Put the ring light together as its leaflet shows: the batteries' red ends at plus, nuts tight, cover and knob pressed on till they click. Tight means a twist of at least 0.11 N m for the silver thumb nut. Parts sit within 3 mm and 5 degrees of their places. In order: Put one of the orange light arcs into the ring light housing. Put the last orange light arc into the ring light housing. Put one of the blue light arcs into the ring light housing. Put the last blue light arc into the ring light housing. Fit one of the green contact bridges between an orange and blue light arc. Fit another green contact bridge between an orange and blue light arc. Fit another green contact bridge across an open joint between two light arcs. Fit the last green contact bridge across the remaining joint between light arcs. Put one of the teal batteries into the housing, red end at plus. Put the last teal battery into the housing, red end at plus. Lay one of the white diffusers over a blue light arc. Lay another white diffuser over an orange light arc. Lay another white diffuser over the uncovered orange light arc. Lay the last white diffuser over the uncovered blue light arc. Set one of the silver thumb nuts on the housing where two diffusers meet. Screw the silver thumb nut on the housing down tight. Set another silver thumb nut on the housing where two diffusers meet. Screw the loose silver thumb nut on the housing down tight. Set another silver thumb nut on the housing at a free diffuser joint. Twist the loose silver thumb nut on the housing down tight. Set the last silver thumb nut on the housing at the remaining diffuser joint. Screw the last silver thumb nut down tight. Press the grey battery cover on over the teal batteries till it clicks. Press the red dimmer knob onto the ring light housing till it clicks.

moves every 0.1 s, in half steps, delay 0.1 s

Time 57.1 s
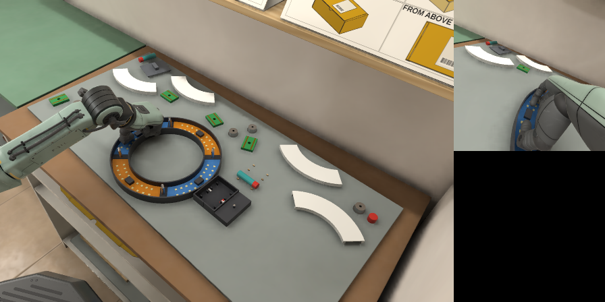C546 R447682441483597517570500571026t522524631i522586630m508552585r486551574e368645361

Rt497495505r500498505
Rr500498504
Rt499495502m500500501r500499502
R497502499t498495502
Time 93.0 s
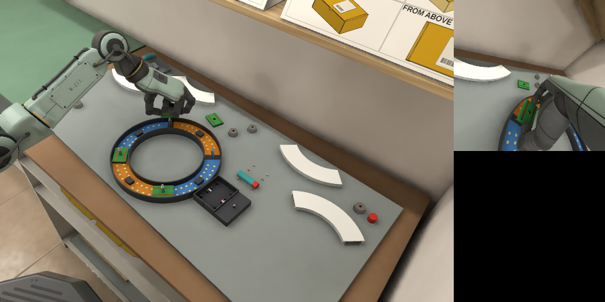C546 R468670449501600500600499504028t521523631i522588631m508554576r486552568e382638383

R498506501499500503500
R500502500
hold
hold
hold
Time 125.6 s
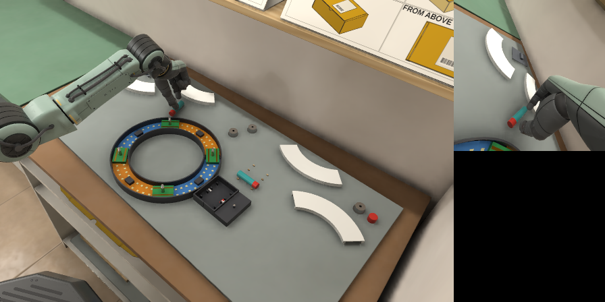C546 R471672471524597495520500598016t519532649i520581650m508552589r487549579e393632388

R501498502502552506500
R503500501502552506500
R501500502504552505500
R500500500504550505500
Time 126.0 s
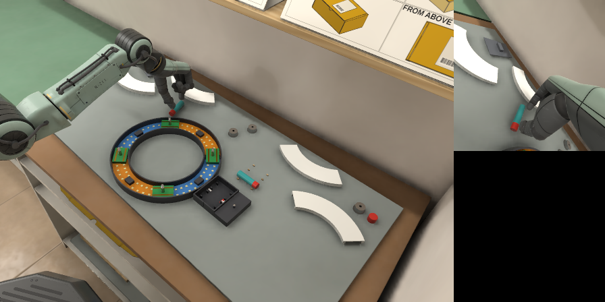C546 R472672471515598489558500582016t519532649i520581650m508552589r487549579e390632390

R502500499503550503500
R503500501503552503500
R501500502506552504500
R500498500505552502500
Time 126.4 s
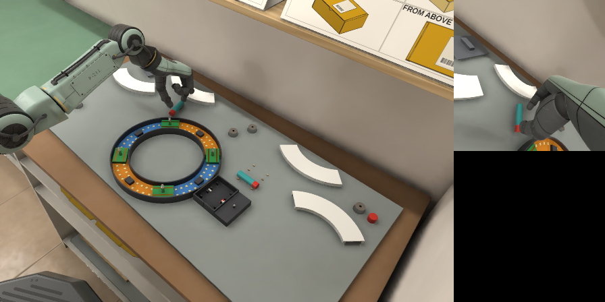C546 R472672471507599488585500553016t519532649i520581650m508552589r487549579e389630394

R501500497505552502500
R502498499507552502500
R500500500506552500500
R500500500504552500500
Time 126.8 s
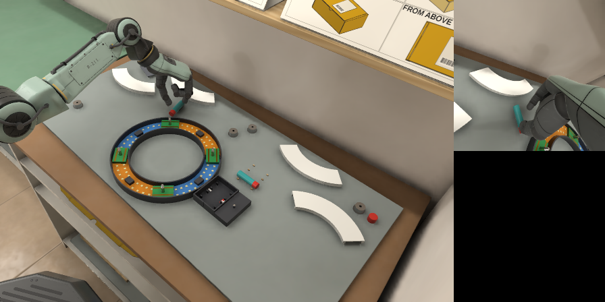C546 R472672471501600492599500515016t519532649i520581650m508552589r487549579e390627400

R500500500504550500500
R502498499506550500500
R499500498506550500500
R499500498504544499500
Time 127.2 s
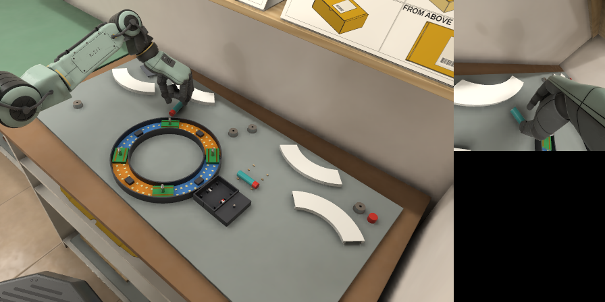C546 R472672471499600497597500475016t519532649i520581650m508552589r487549579e392621407

R500498500503534497500
R500498500502524499500
R500500500500512500500
R500500500500504500500
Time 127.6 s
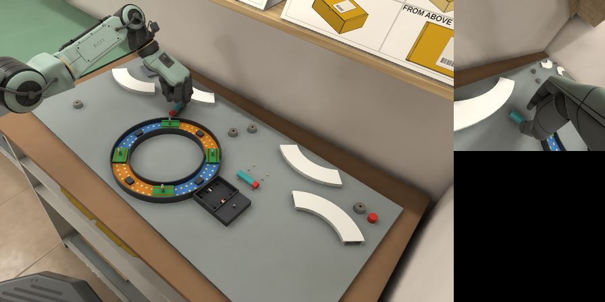C546 R471672471500600500589500454016t519532649i520581650m508552589r487549579e394618411

hold
hold
R500502500
R500508500
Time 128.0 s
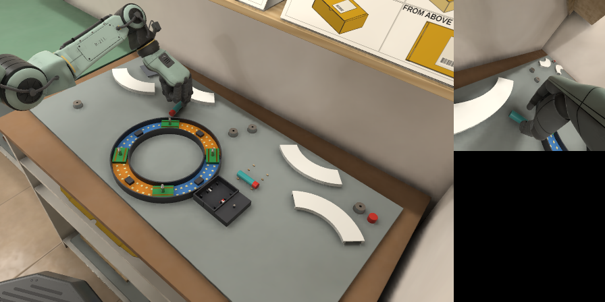C546 R471672471500600500588500452016t519532649i520581650m508552589r487549579e394617411

R498516501500498500500
R496526501
R497530503500498500500
R499522503
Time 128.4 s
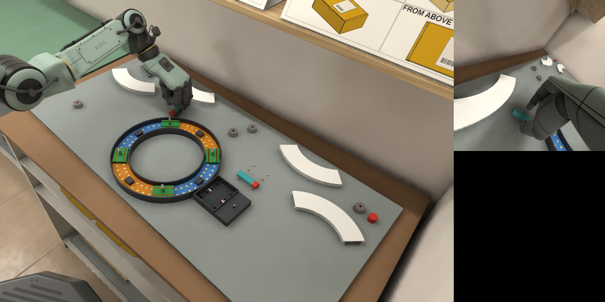C546 R471678471500600499588500453016t519532649i520581650m508552589r487549579e393618411

R500512500502498499500
hold
hold
hold
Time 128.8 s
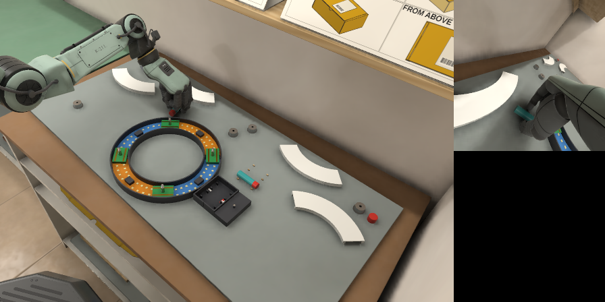C546 R471679471500600500589500454016t519532649i520581650m508552589r487549579e393618411

hold
Rt500504500i500496500
Rt500506500i501495500
Ri501494500
Rt500505500i501494500
Rt500505500i501494500
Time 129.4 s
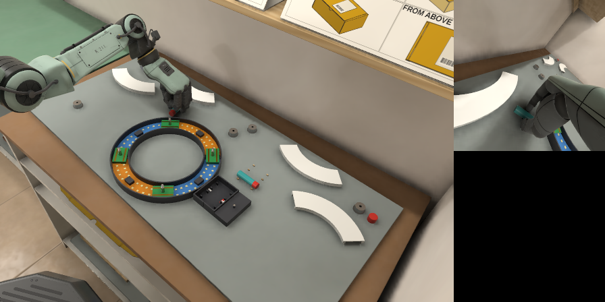C546 R471679471500600500589500454008t520537649i521576650m508553589r487549579e393618410

Rt500505500i501494500
Rt500501499i500498499
Rt500504498i500494498m500500498r500500499
Rm500500496r500500497
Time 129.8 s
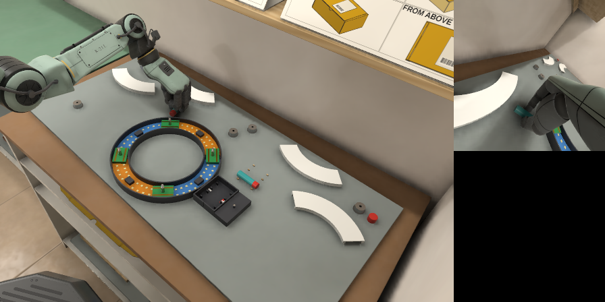C546 R471679471500600500589500454004t520540649i521574651m508553590r487549579e393618410

Ri501495499r500500496
R500496500m500500496
R500488500m500500497r500501497
R502468495500498500500
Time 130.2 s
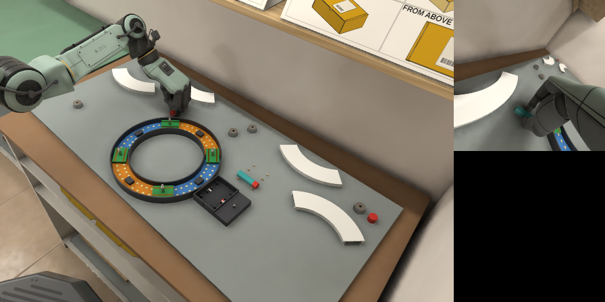C546 R471679471500600500589500454003t519540648i521573650m508553584r487549575e393618410

R505442485500494500500
R511438468501486502500
R519454444500478504500
R525470426500470504500
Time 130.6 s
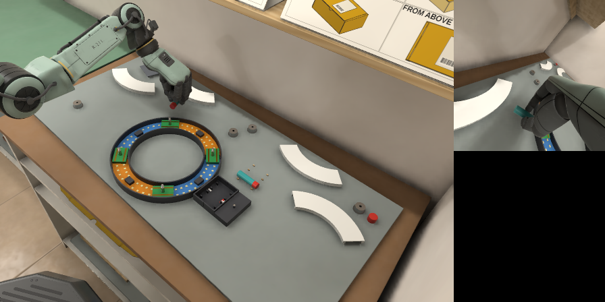C546 R473667466499600501592501461003t519540648i521573650m508553583r487550574e393623404

R533486406501460504500
R537496390501454504500
R539500383500452506500
R541500382500450506500
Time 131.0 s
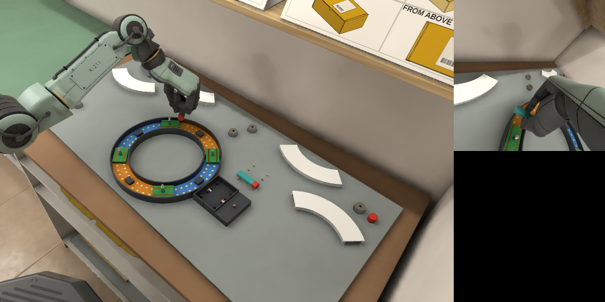C546 R480664444496600500600504492003t519540648i521573650m508553583r487550574e392633385

R541502382500450504500
R540500384500452504500
R540500384498452505500
R540500384498450505500
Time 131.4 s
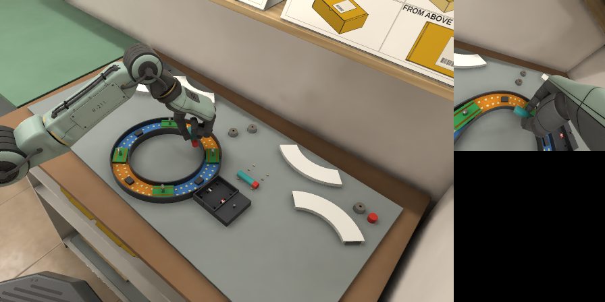C546 R489664418492600498595508530003t519540648i521573650m508553583r487550574e395636370

R538500387498452505500
R537502390497454503500
R530508405497460503500
R524516427497468503500
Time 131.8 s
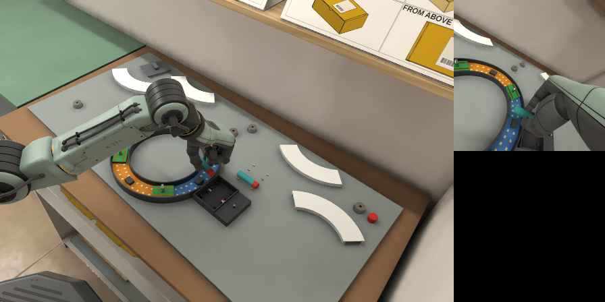C546 R497665393491599493578512562003t519540648i521573650m508553583r487550574e403633360

R515524456496480501500
R509526477498492501500
R502518493t501505499m500500499
R499510498
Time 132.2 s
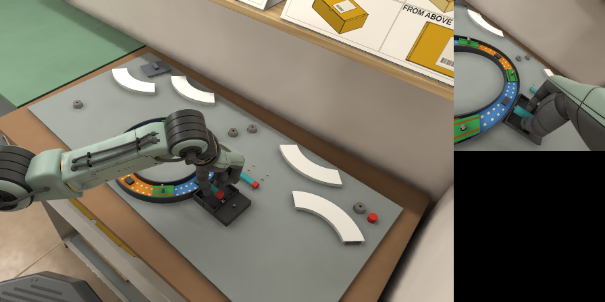C546 R500670384490599490569514571003t519540648i521573650m508553583r487550574e406632357

hold
hold
hold
R500500500500498500500
hold
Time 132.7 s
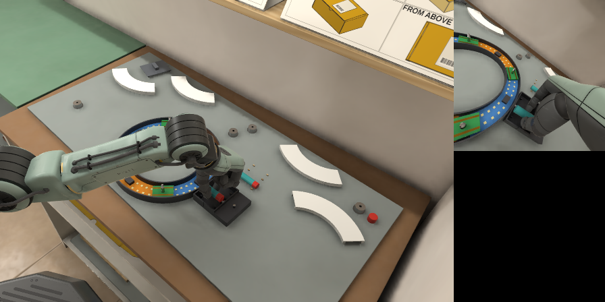C546 R500671384490599490569514571003t519540649i521573650m508553583r487550574e406632357

R500498500
hold
hold
R500506500500504500500
R500514500500508500500
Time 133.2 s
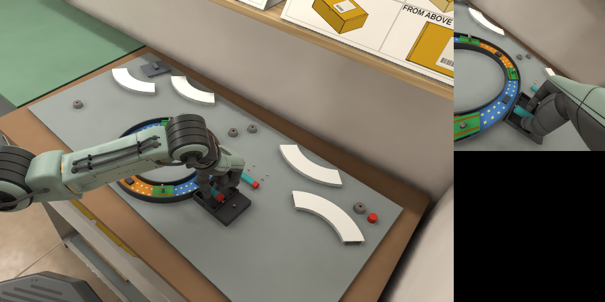C546 R500671384490599490569514571003t519540649i521573650m508553583r487550574e406632357

R498518501500506500500
R498518501
R500516500
R500512500t502504499
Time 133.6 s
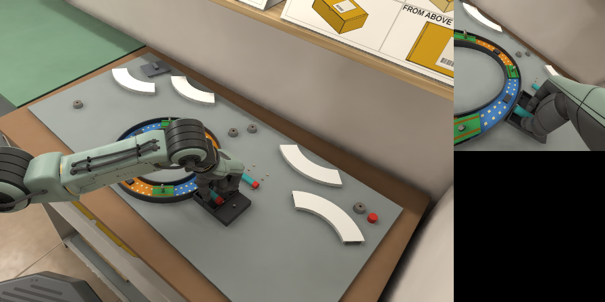C546 R500675384490599490571514569003t519540649i521573650m508553583r487550574e404633357

hold
hold
hold
Rt500502500i500498500
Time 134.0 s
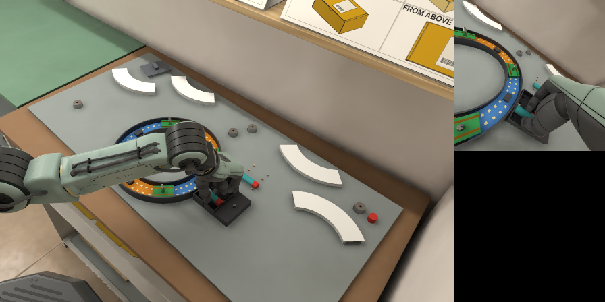C546 R500676384490599490571514569003t520540648i521573650m508553583r487550574e404633357

Rt499500500i500499500
R500498500t500499500i500500499
R501498502i500500499
R501496502t500498500i500501500
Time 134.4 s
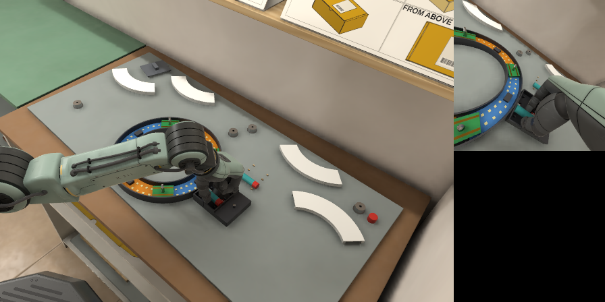C546 R500676384490599490571514569004t520540649i521574650m508553582r487550574e404633357

R501494502t500498500i500502500
R500488500t500498500i500503500m500500502r500499502
R500478500i500502500m500499504r500499504
R499460498t500499500i499501500m500499504r500499505
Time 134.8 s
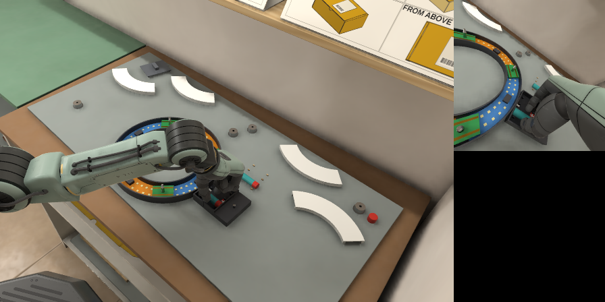C546 R500674384490599490571514569008t520537649i521576650m508553584r487549575e405632357

R499450498m500499504
R497462499i500499500m499500503r500500502
R497480499
R500492500m500501501
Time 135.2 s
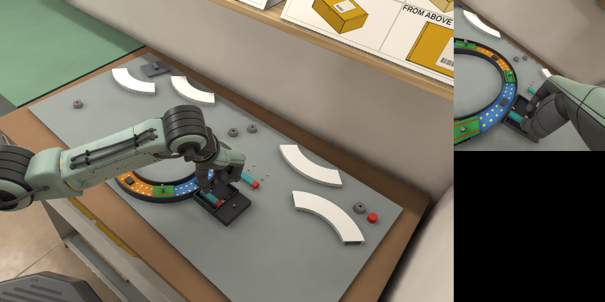C546 R500665384490599491571514569008t520537649i521576650m508552589r487548579e406632357

Rm500501501
hold
hold
R506498504t500498500i499502500
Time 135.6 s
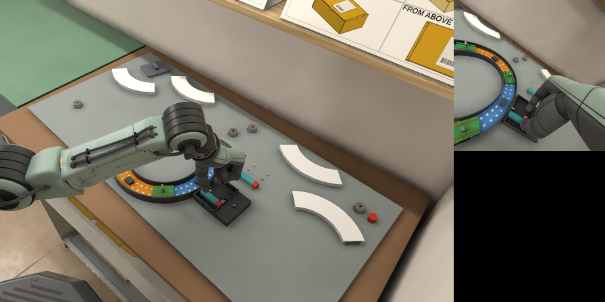C546 R500665384490599491571514569008t520537649i521576650m508553590r487548579e407631357

R515498511501500497500t500495500i499505500
R535500525504498494500
R555502539508496493500
R570500550509496490500
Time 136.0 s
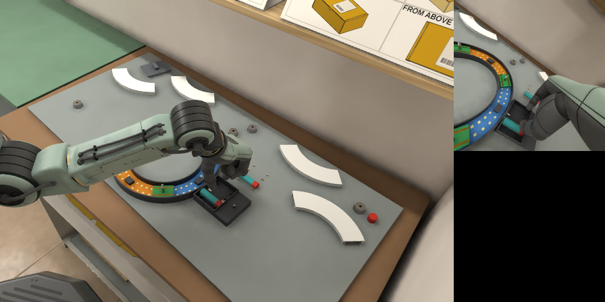C546 R508665390493600494570509570015t519532649i520580650m508553590r487548579e412628359

R576502553509498490500
R565510546507498491500
R547520534507498491500
R526528518
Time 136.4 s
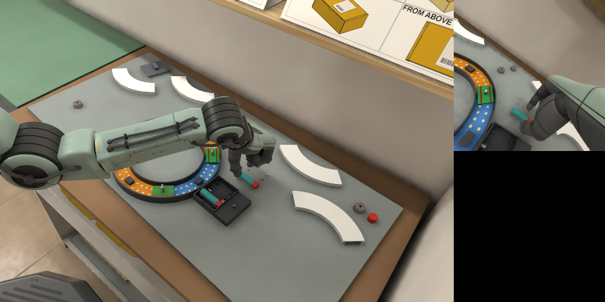C546 R522668400498600499569502572015t519532649i520580650m508553590r487548579e421620362

R511528507
R503520503501500497500
R501512502
hold
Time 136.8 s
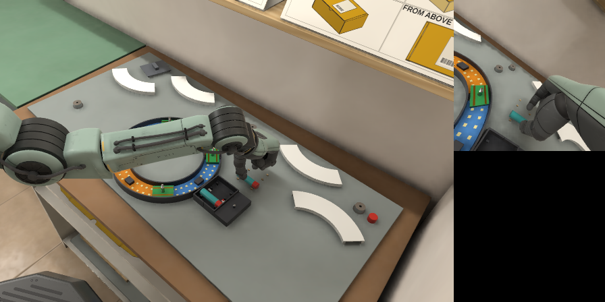C546 R524672401500600500569500572015t519532649i520580650m508553590r487548579e422619363

hold
hold
R499508498
R499518498
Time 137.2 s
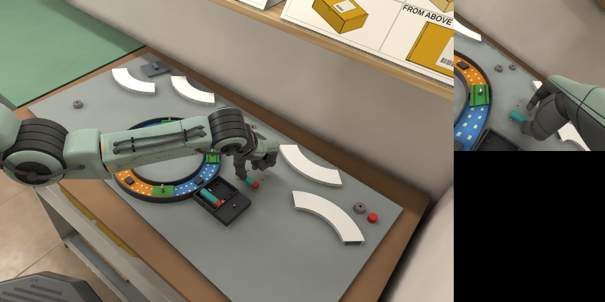C546 R524673401500600500569500572015t519532649i520580650m508553590r487548579e421620363

R499528498
R499530498
R500522500
R500510500
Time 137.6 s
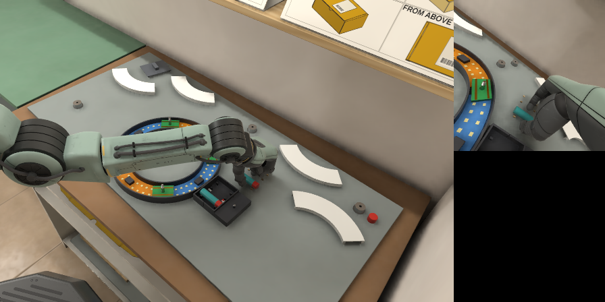C546 R524679401500600500569500572015t519532649i520580650m508553590r487548579e421620362

hold
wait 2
Rt500504500i500496500
Rt500505500i500494500
Rt500505500i501494500
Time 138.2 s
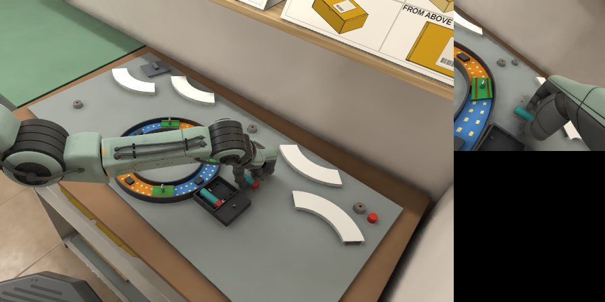C546 R524679401500600500569500572012t520534649i520579651m508553590r487548579e421620362

Rt500504500i501493500
Rt500504500i501493500
Rt500504500i501493499
Rt499500500i501496499
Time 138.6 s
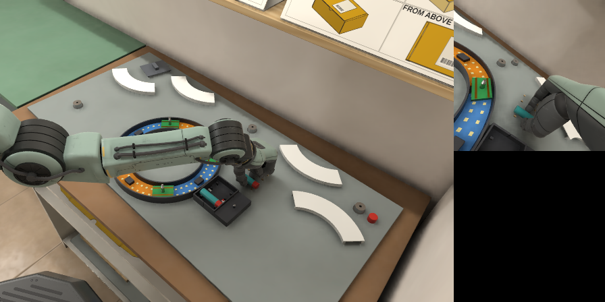C546 R524679401500600500569500572005t520538649i521572651m508553590r487548579e421620362

Rt500504499i501494498m500500498r500500499
Rm500500496r500500497
Rt500506498r500500496
R500496500t500505499m500500496
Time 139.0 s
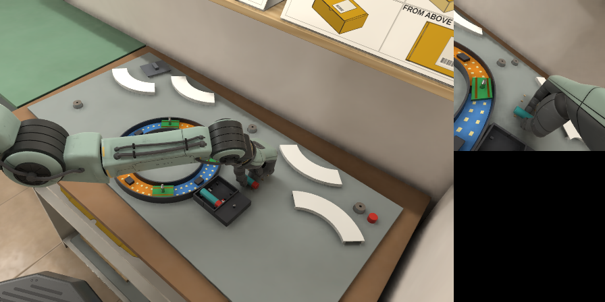C546 R524679401500600500569500572004t519538649i522570650m508553587r487548577e421620362

R500488500m500500497r500501497
R495466498501500497500
R486442492503500497500
R472436483509500495500
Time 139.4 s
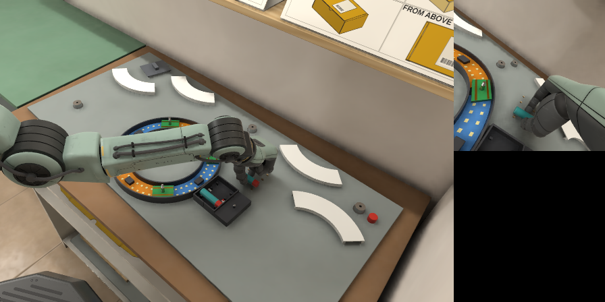C546 R523674400501600500569499572004t519538649i522570650m508553584r487549574e419622362

R455452472512500491500
R444470466513500489500
R440494465514500486500
R442516466515498488500t502505498i500496499m500500499
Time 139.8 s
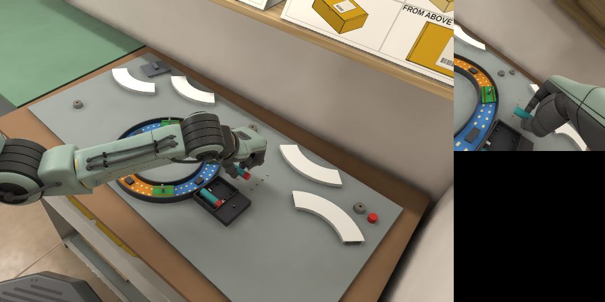C546 R513664394510599509569486571004t519538649i522570650m508553584r487549574e404633356

R458530475512498491500
R480532486507500495500
R492522495
R497512499
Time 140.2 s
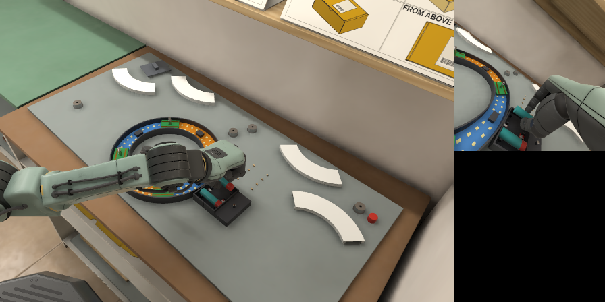C546 R506670390516597516567477570004t520538648i521571650m508553583r487549574e395637353

hold
hold
hold
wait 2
R499508498500498500500
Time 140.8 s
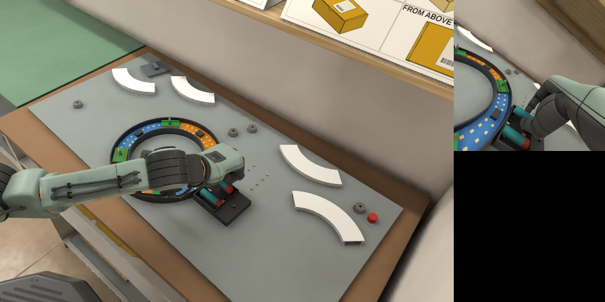C546 R506671390516597516567477570004t520538648i521571650m508553583r487549574e395637353

R499514498501496502500
R500514500
R500512500
R498516501
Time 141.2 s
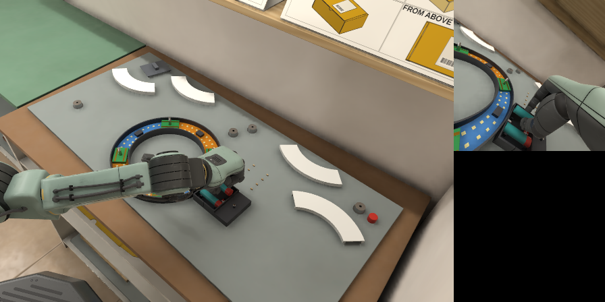C546 R506673390515598517566478572004t520538648i521571650m508553583r487549574e396637353

R498518501
R500512500
R500506500
R499504498
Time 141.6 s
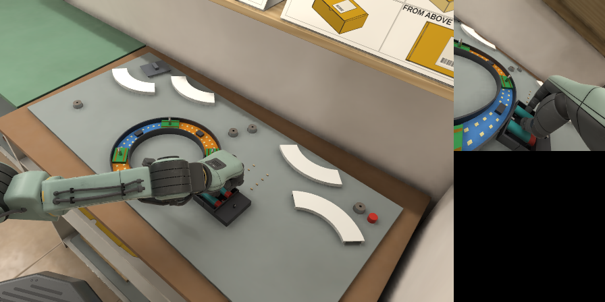C546 R506676390514597517566478572004t520538648i521570650m508553583r487549574e396637353

Rt500505500
hold
hold
hold
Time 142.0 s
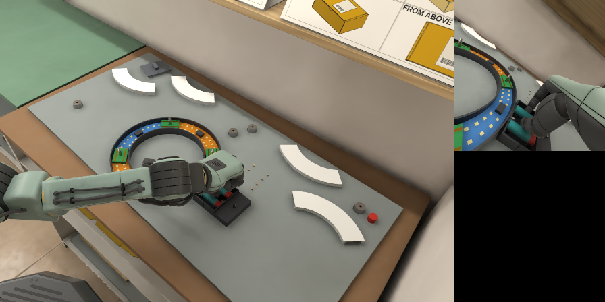C546 R506677390514598517566478572003t520539649i521571651m508553583r487549574e396637353

hold
Rt500503499i501496499
R500500500t500501500i500499500
R499500498t500499500i500501500
R499498498
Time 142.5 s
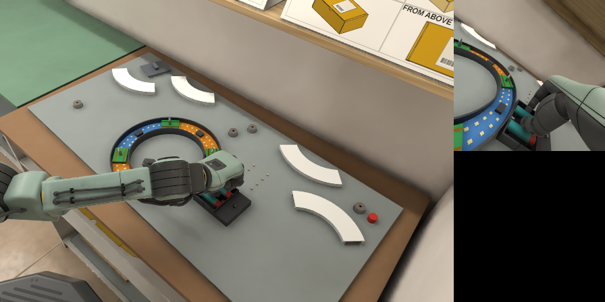C546 R506677390514598517566478571003t520539649i521571651m508553583r487549574e396637353

Rt500498500i500501500
R497494499t500497500i500502500
R497486499t500495500i499504500
R499478498t500494500i499504499
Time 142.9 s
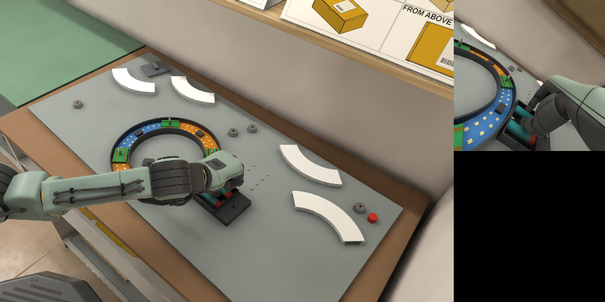C546 R505676390514598517566478571005t520539649i521573651m508553583r487549574e395637353

R500460500t500493501i499503500
R501446502t500496500i500502500m500500501r500500501
R501454504t500502500m500500503r500499503
R501474502m500499504r500499504
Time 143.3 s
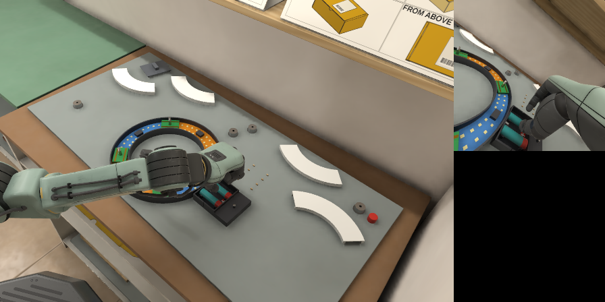C546 R505668390515597517566478571013t520532649i521576650m508553583r487549574e397637353

R500490500t500503500i500499500m500499504r500499504
Rt499502500m500500503r500500503
Rm500501503
R500500500
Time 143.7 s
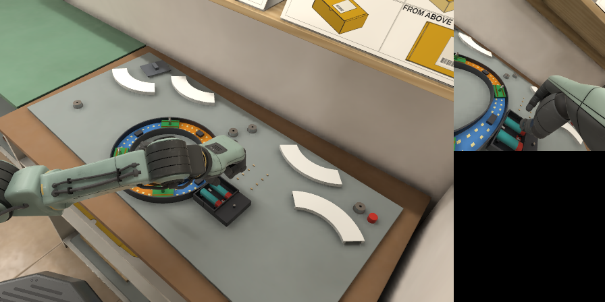C546 R506664390515598517566478571009t520536649i521576650m508552588r487548579e398636353

R501500502t500499500i500501500m500500501
R499500509t500496500i499505500
R495500521501500502500t500492500i499508500
R489498549502500506500t500490500i499510500
